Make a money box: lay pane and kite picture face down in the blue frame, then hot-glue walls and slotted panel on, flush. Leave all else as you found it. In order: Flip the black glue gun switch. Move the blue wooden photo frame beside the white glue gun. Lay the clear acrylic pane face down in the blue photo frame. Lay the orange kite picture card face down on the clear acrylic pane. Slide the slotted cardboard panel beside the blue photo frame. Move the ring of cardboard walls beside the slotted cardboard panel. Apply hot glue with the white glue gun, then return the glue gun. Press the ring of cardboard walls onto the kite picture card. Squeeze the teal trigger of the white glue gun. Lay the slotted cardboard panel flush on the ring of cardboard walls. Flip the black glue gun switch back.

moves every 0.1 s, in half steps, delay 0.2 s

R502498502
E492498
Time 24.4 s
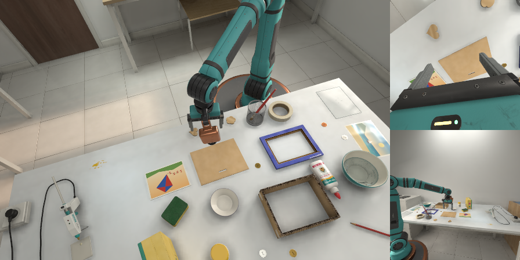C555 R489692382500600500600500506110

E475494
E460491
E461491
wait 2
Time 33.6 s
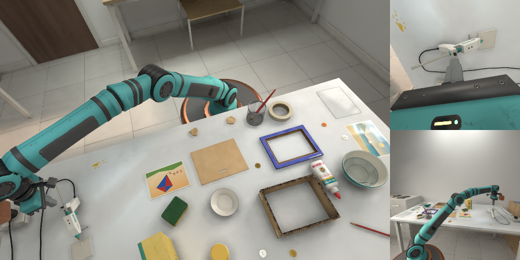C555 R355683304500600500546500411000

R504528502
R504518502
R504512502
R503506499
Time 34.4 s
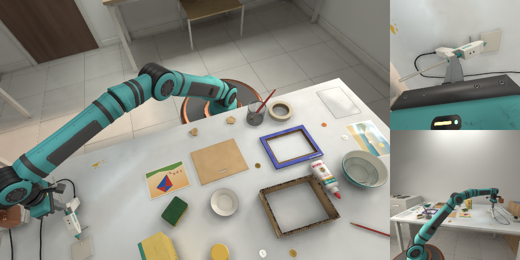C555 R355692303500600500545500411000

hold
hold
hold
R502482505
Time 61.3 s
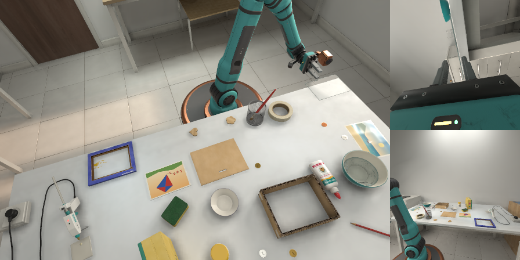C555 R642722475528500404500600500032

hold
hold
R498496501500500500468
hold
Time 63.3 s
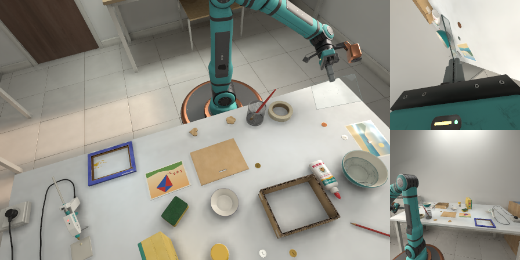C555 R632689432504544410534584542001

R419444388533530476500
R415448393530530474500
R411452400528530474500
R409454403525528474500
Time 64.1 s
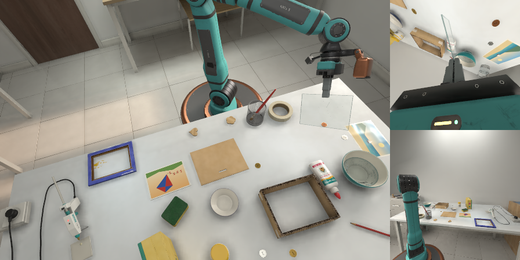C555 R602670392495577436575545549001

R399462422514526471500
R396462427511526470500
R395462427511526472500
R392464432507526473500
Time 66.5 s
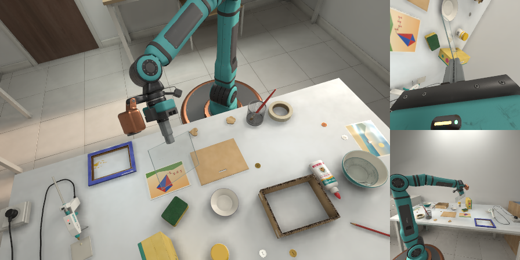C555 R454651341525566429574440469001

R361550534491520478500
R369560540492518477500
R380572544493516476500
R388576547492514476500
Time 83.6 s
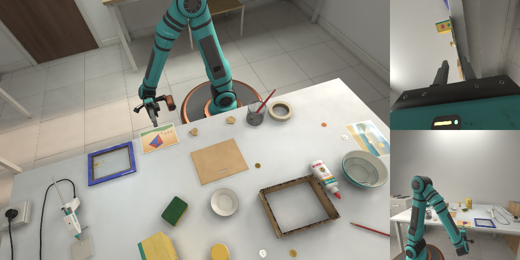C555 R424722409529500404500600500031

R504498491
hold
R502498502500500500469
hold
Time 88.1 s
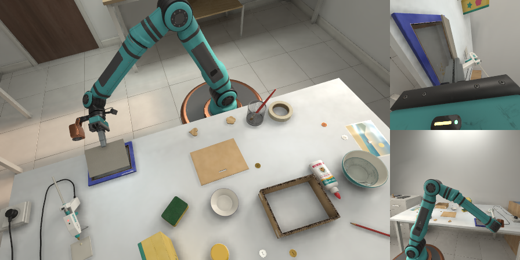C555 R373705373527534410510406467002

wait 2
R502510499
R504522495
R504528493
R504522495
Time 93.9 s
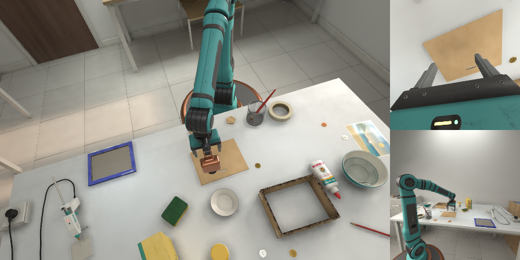C555 R494709360504600500597496524090

hold
hold
R501498503
hold
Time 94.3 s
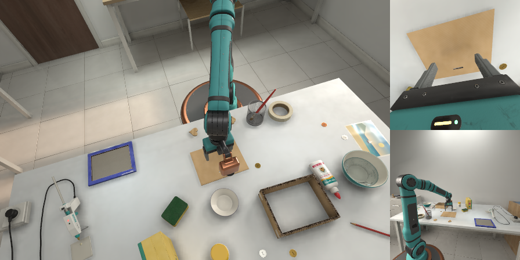C555 R500710359500600500595500531090

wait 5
R499498502
hold
hold
hold
R499516502
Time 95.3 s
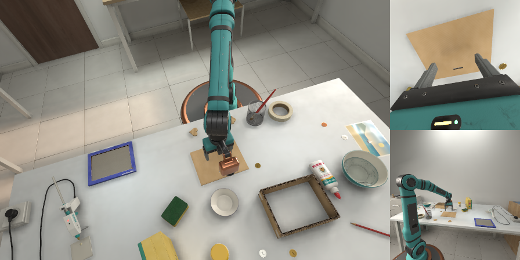C555 R500710359500600500595500531090

R497534501
R497552501
R497556501
R499548502
R499534502
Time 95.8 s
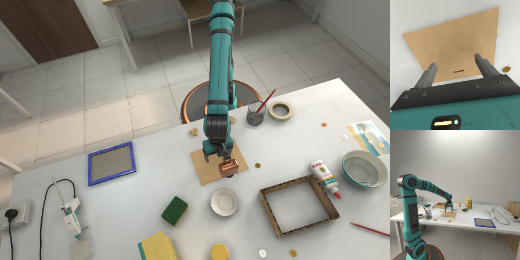C555 R500717359500600501595500531090

hold
R497506501
R482506498
R459506497
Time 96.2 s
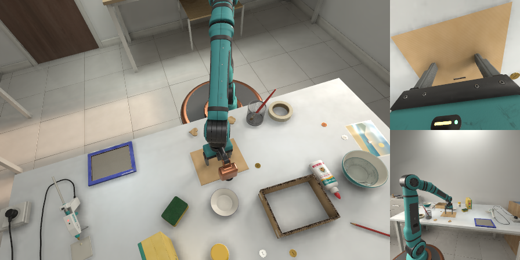C555 R499722359500600500595500531090

R432506495500502500500
R413506495
R397506494500504500500
R386506496
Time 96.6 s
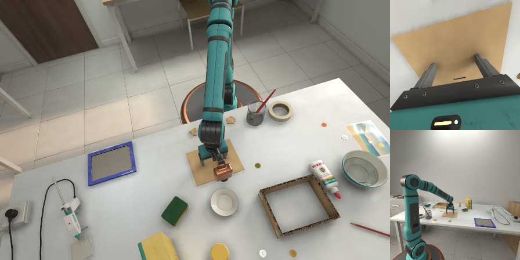C555 R491722358500600500595500530090

R383506499500504500500
R384506503
R393506510
R402506513500502500500
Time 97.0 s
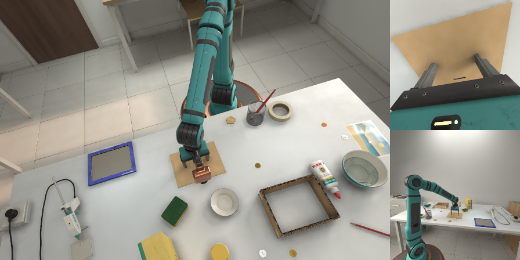C555 R473722356500600500596500528090

R413506521
R423506528
R430506541
R435506552502498501500
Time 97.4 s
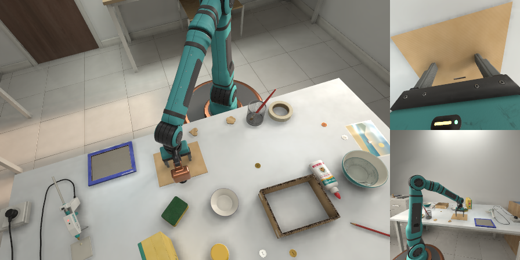C555 R452722359500600499596500527090

R438506572
R444506588
R451506596500498500500
R460506595
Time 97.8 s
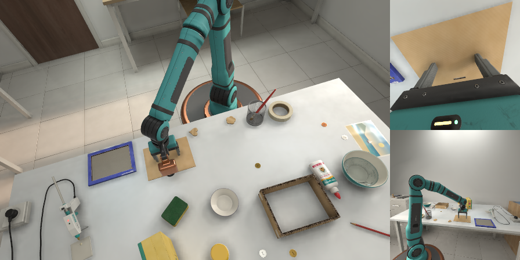C555 R440722369500600500596500528090

R469506583
R479506565
R488506538
hold
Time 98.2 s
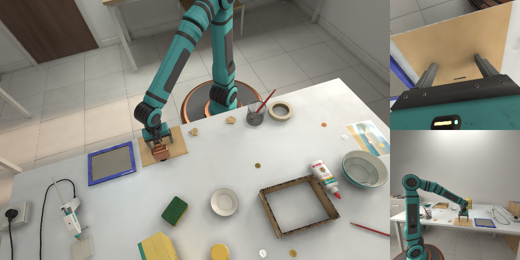C555 R433722385500600499596500529090

hold
hold
R501488504
R506472502500502500500
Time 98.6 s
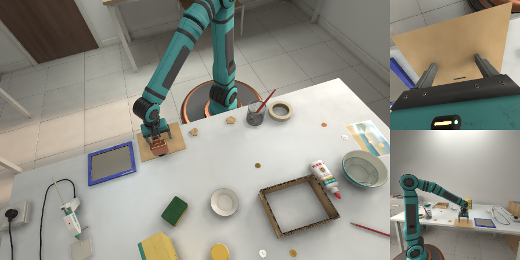C555 R432722388500600500596500529090

R533460487500512500500
R567460470500522500497
R599466454500532500500
R616472448500538500492
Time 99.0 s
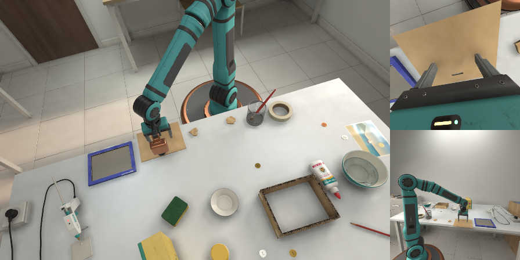C555 R437717385500600500598500522087

R623476444500542500500
R624478444498544500489
R626478444498544500500
R626478444498542498490
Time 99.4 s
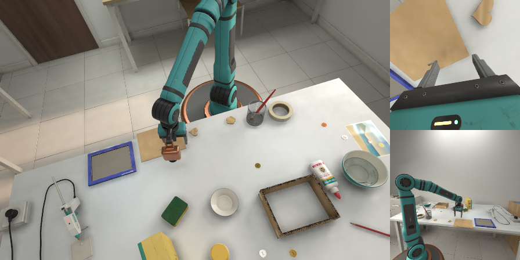C555 R459712375499600500600501496068

R626478443500542498500
R625478442500542498489
R625478441499544498500
R624480443497544499490
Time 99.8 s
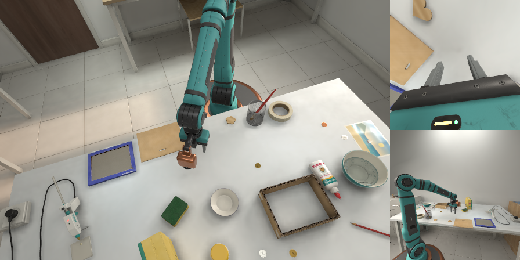C555 R483708364499600500595501468047

R624478444497544499500
R624478444499542498495
R625478441499542498500
R625480441499542498500
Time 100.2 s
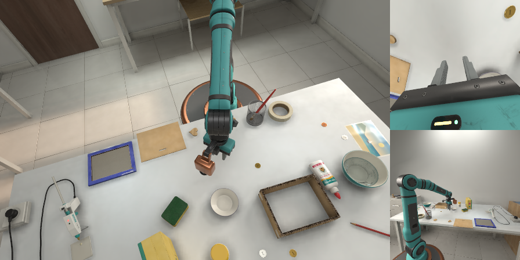C555 R506704353499600500582501442032

R626478442499544498500
R624478442499544499500
R624478443500542497500
R623478442501542498500
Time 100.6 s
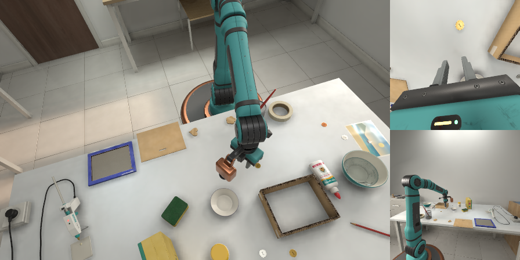C555 R530701342499600500562500422032

R622480443501542498500
R619480445498540499500
R601482454498534499500
R578484463498528499500
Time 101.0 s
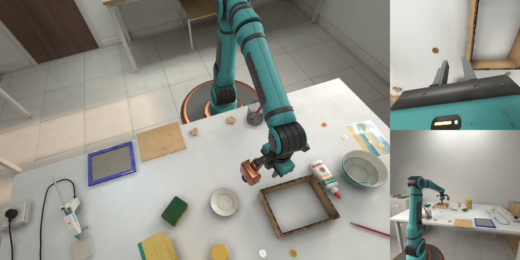C555 R553697331499600500539501408032

R543492479501516498500
R517494493
hold
hold
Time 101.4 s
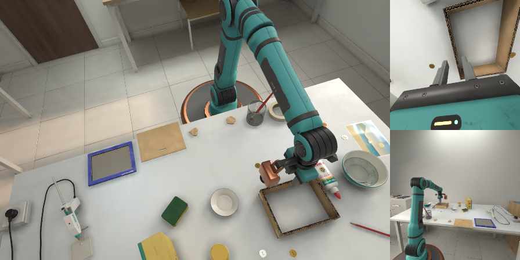C555 R564696326499600500527500404032

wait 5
R498498501
hold
hold
hold
R498512501
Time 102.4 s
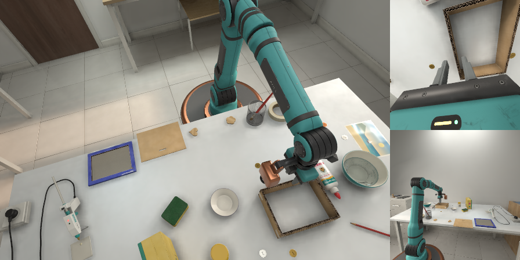C555 R563696326500600500527500404032

R498530501500502500494
R498556501
R498570501498502499492
R498572501498500499500
R498558501
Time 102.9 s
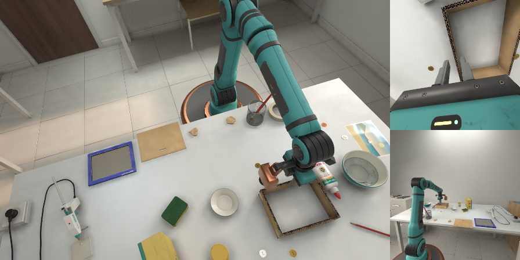C555 R563703326500600500526500403020

R498534501
hold
R499500502
hold
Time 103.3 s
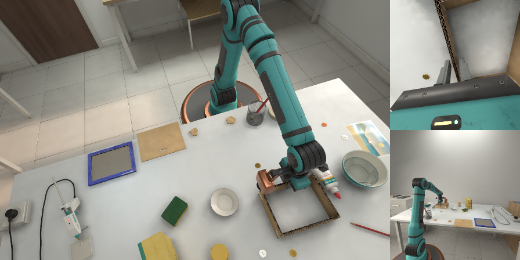C555 R563713326500600500526500403020

R499498502500500500486
hold
hold
hold
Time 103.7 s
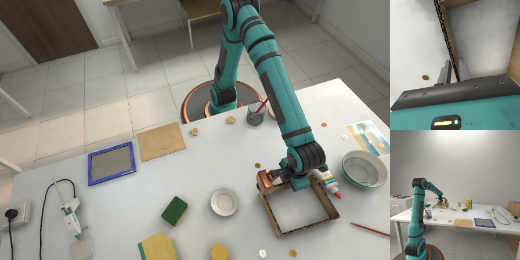C555 R563713326500600500526500403008

R498492501
R498482501
R499468502
R500456500
R500454500
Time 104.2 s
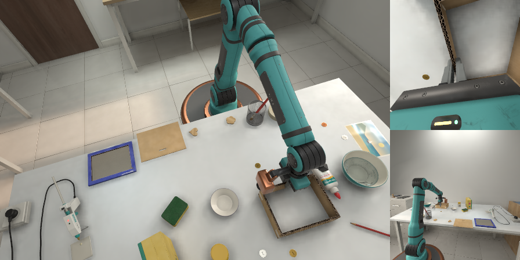C555 R563712326500600500526500403006

R498460501
R499472502
hold
hold
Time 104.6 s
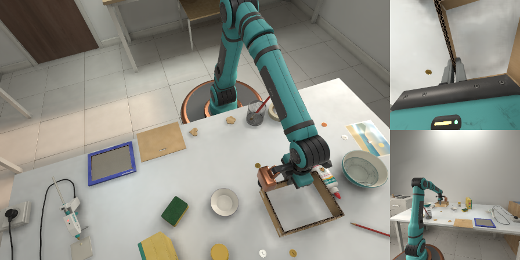C555 R563704326500600500526500403006

hold
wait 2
R475486510
R445476518
R414464528
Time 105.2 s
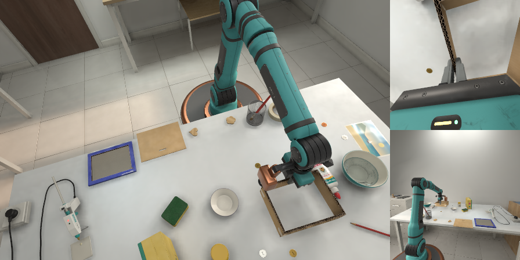C555 R563703326500600500526500403006

R393460535
R379462540
R373468540
R371476542499498502500
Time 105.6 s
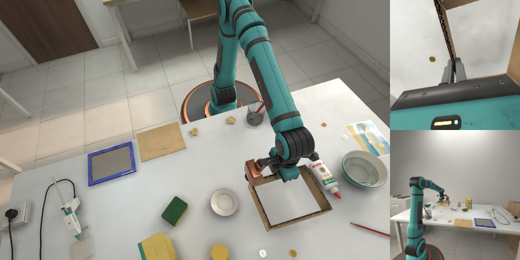C555 R547697331500600500526500403006

R369482541
R370486543
R369488544
R369492544
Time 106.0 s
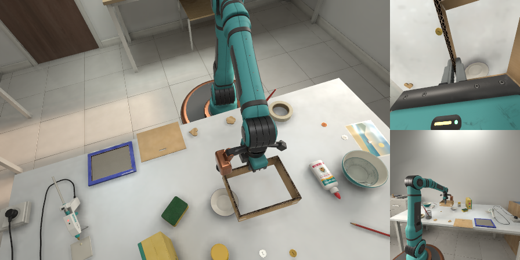C555 R522693338500600499527499404006

R367494544502498501500
R368498542
R368500541
R369504543499500502500
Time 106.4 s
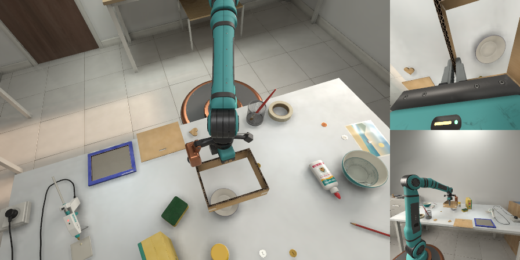C555 R497692346501600500528500404006

R369508543
R371514544
R371520542
R374530540
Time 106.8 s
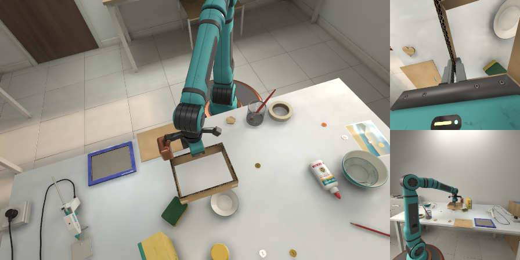C555 R472693354501600500528500404006

R381540538499498502500
R413560529
R449574518
R479572506
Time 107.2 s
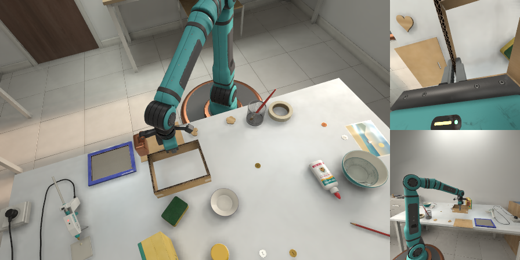C555 R452698361501600500528499404006

R495556503
R501530502
hold
hold
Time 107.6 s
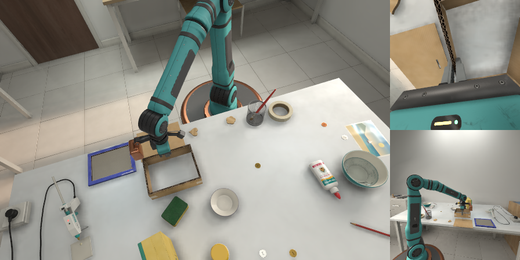C555 R445711363500600500529500404006

hold
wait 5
R504496501
hold
hold
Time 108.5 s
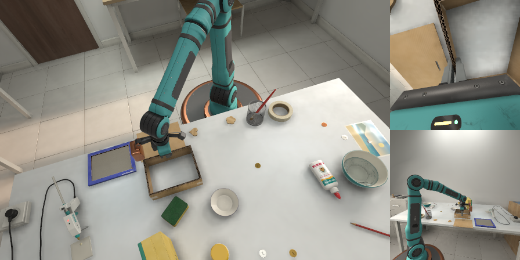C555 R445713363500600500529500404006

R502498501
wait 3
R501500502500500500526
hold
hold
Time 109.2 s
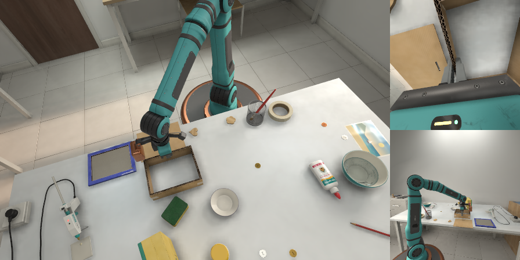C555 R445713363500600500529500404007

hold
R502494501
R502480501
R498464499
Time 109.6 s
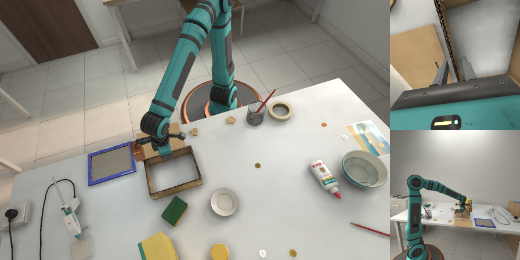C555 R445713363500600500529500404032

R484444489502498507500
R466436475507494517504
R437438454512490531500
R414448435515486540513
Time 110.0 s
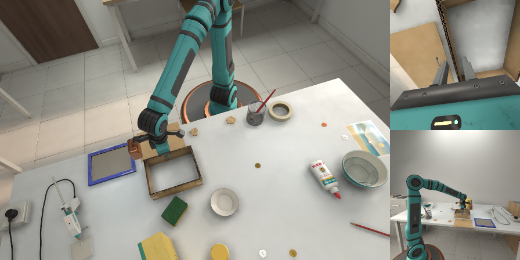C555 R442705361496600501530503405032

R398460422516482547500
R392466417516480550511
R391468416517480551500
R390470415514478551508
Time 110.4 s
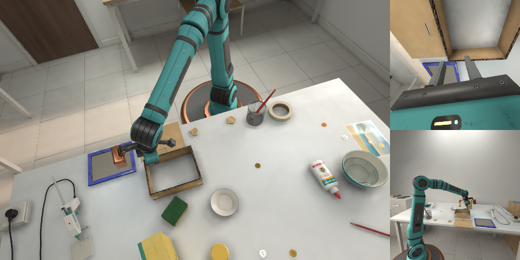C555 R424697347468594509537522409056

R391472413513476551500
R392476413512476551500
R393478413513476552500
R393482412511474552500
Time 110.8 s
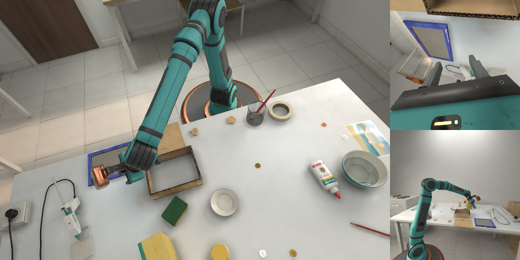C555 R403692330438578511539542418064

R399486414511472547500
R408492420509474545500
R425498434508478538500
R444502450506484528500
